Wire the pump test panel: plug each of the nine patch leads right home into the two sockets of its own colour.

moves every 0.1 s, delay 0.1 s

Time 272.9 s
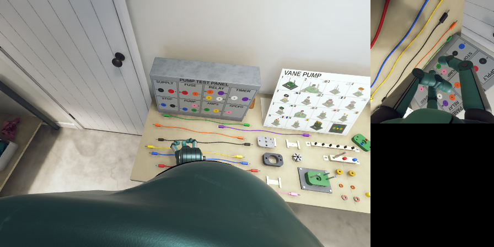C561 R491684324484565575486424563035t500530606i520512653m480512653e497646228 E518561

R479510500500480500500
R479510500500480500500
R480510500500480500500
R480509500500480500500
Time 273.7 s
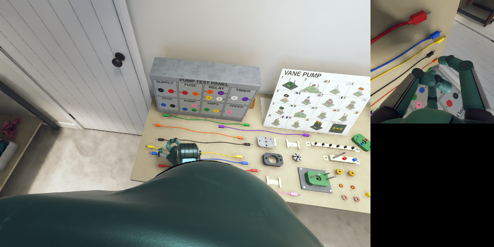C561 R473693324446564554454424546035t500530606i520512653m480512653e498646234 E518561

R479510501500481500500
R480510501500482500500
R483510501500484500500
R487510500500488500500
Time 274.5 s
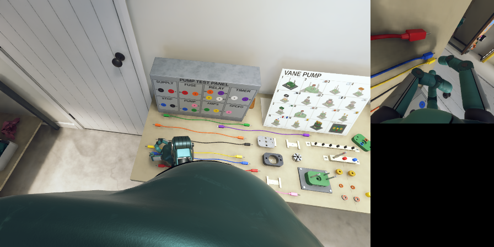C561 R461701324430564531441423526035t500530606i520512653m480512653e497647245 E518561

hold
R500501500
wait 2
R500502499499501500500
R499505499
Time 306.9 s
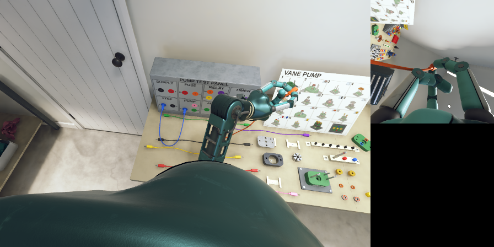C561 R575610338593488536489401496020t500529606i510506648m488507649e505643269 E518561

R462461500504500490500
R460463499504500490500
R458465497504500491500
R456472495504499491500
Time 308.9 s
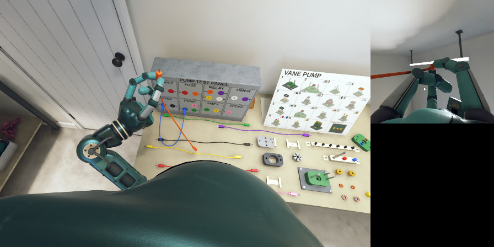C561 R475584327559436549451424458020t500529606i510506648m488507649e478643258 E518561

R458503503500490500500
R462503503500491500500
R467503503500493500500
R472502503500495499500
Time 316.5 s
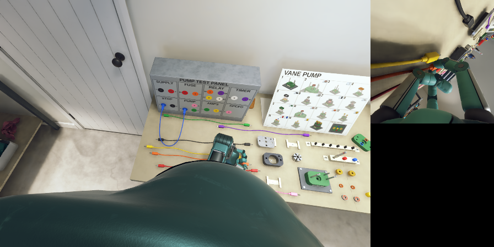C561 R563708310576564489564424490020t500529605i510506648m488507649e503646256 E518561

Rt500500501
Ri509505498m491505498
Ri509505503m494503503
Ri503502505m499501504
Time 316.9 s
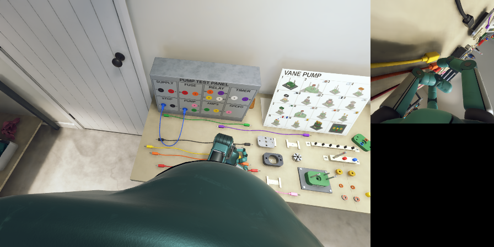C561 R563708310576564489564424490033t500529606i518511645m480512647e503646256 E518561

Rt500500498i498499503m503499503
Ri497498503m503498502
Ri498499503m502499502
hold
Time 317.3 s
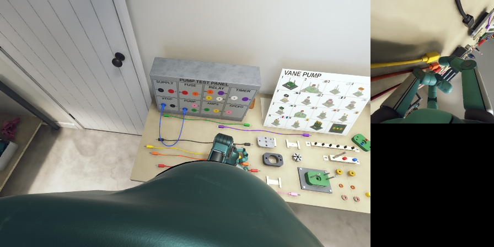C561 R563708310576564489564423490035t500529605i521512650m479512651e503646256 E518561

Rt500500501
hold
Rt500500502
R500496501
R500492502
R502488507500497500500
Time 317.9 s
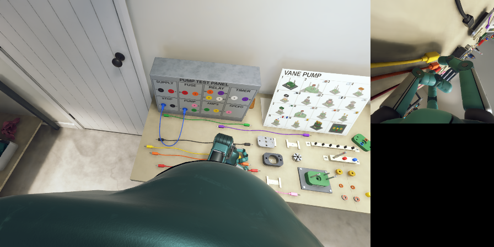C561 R563708311576564489564424490034t500529606i520512653m480512652e503646256 E518561

R503486513500494500500
R505486522500490500500
R507487529500486500500
R509490535500484500500
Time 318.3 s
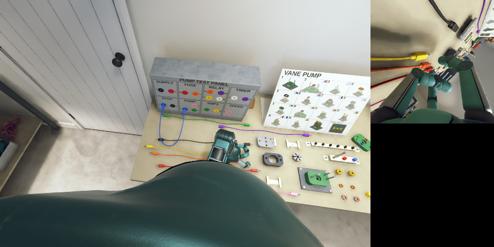C561 R564702316576564495564424495034t500529607i520512653m480512652e504646258 E518561

R509493536499483500500
R507497531499486500500
R506500524500489500500
R504503514501493500500
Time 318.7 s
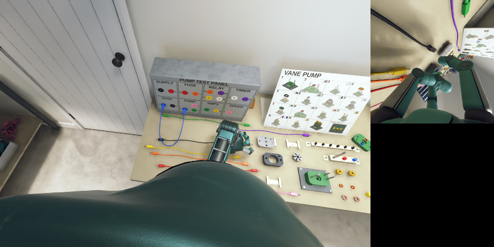C561 R568699330576564511564424510034t500529607i520512653m480512652e508643266 E518561

R502505507500496500500
R500505502
R500503501
hold
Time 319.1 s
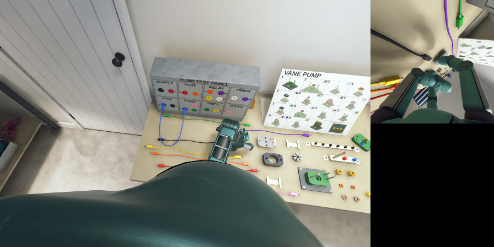C561 R569701335575564516563424515034t500529607i520512653m480512652e509643268 E518561

R500501500
hold
hold
R500502500
R500505500501500500500
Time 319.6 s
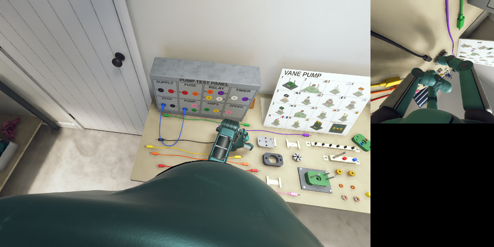C561 R569702335575564516563424515034t500529607i520512653m480512652e509643268 E518561

R500508500
R500511499
R500512499
R500511500
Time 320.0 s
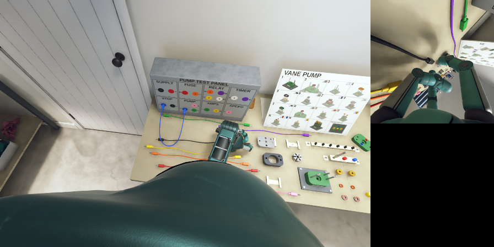C561 R569705334575564517563423514034t500529607i520512653m480512652e509643268 E518561

R500508500
R500505500
hold
hold
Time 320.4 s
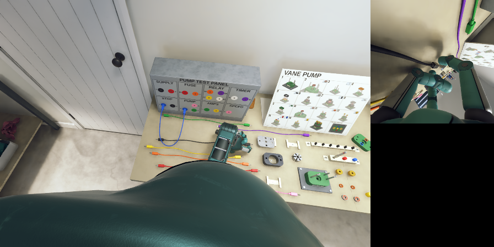C561 R569708334575564517563423514034t500529607i520512653m480512652e509642269 E518561

hold
hold
Ri487493498m513493498
Ri482489490m518489490
Ri482489490m518489490
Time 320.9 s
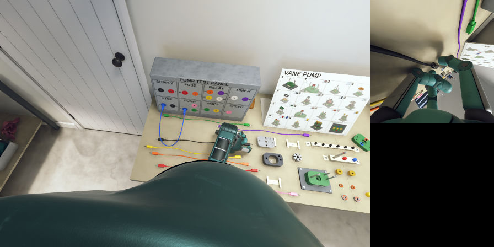C561 R569708334575564517563423514031t500529607i518510652m482510652e509642269 E518561

Ri482490488m518490488
Ri483490488m517490488
hold
Rt500500499
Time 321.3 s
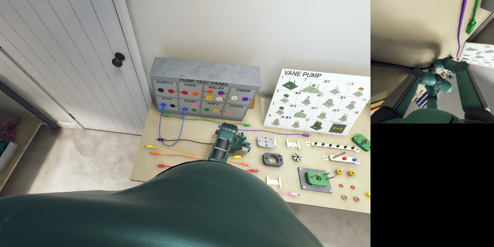C561 R569708334575564517563423514021t500529607i511506649m488507650e509642269 E518561

Rt500500498m518490488
hold
hold
hold
R501496500
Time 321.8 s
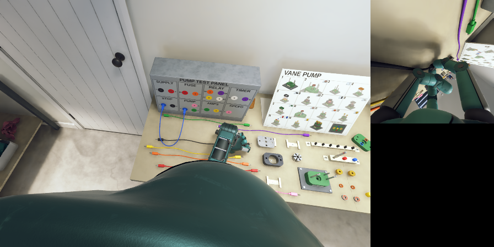C561 R569708334575564517563423514020t500529605i510506648m488507650e509642269 E518561

R502491499
R507482497500499500500
R514475494500497500500
R522467490500495500500
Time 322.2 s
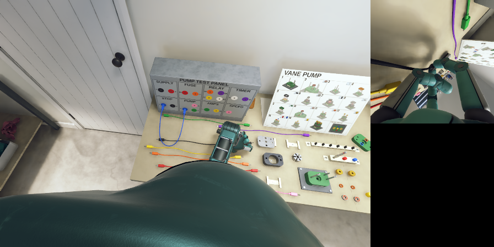C561 R571703334575564518563423514020t500529605i510506648m488507650e509643268 E518561

R529461487500493499500
R535458485500493499500
R538459483500493499500
R540461482500494499500
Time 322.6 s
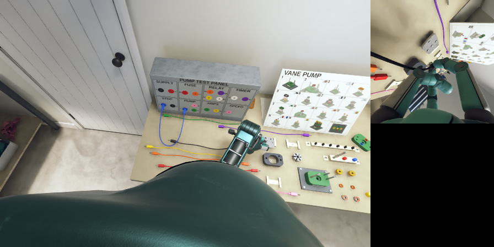C561 R583687328573564525561423520020t500529605i510506648m488507650e512643265 E518561

R542462482500495499500
R542464482500495499500
R540465483500495499500
R529471486500495500500
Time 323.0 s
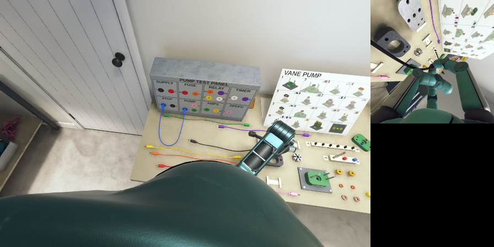C561 R600672320571563532558423525020t500529605i510506648m488507650e520641265 E518561

R515478492500495500500
R494487500500494500500
R476495508500492499500
R460504514500490499500
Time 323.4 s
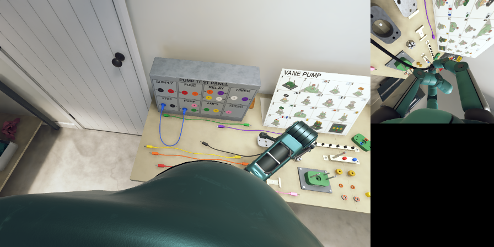C561 R603664318568563538556423530020t500529605i510506648m488507650e526639265 E518561

R451508518500490499500
R447510519500490500500
R447511520500490500500
R448511519500489500500
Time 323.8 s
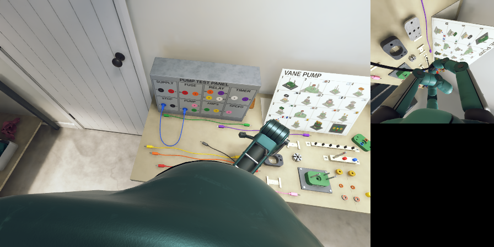C561 R583667326562563547550422538020t500529605i510506648m488507650e516643262 E518561

R447510519500489500500
R447510518500489501500
R447511518500489501500
R448510519501489500500
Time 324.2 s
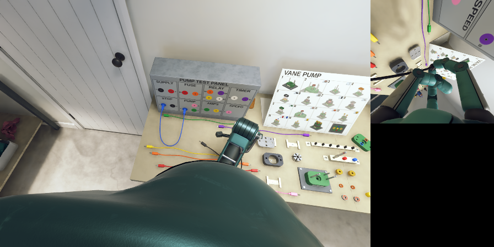C561 R561671334554563556544422545020t500529605i510506648m488507650e507645258 E518561

R447510519501488500500
R447510518500488500500
R447511517500488500500
R447511518500489501500
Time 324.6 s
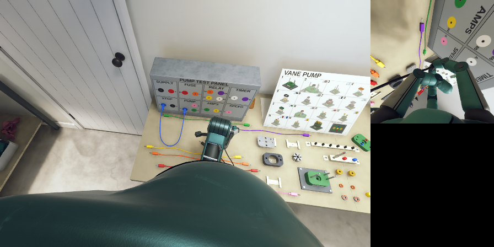C561 R539676343545562564536422551020t500529605i510506648m488507650e501646255 E518561

R448511518500489501500
R448511518500488501500
R448511518500488500500
R448511518500488500500
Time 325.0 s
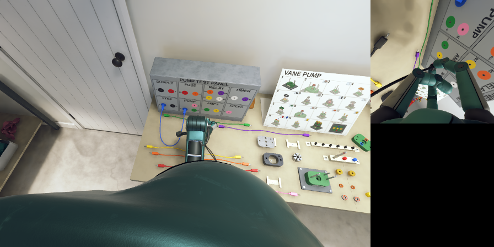C561 R517680350534563570527422556020t500529605i510506648m488507650e498646256 E518561

R448512519500488500500
R448513519500489501500
R448513519500489501500
R452512517500489501500
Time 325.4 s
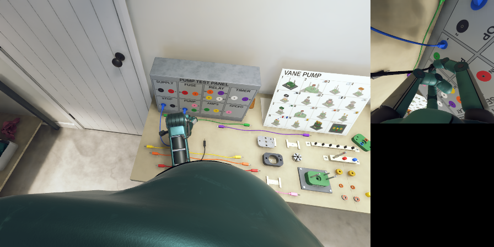C561 R495685359523563575518422560020t500529605i510506648m488507650e495645261 E518561

R458510517500490500500
R468507516500493500500
R478505514500495501500
R489503511500497501500
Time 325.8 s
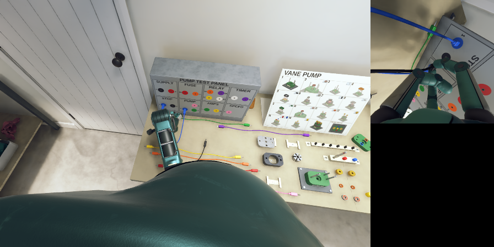C561 R479689366514563577511422562020t500529605i510506648m488507650e491643268 E518561

R497501508
R500500505
R501500504
hold
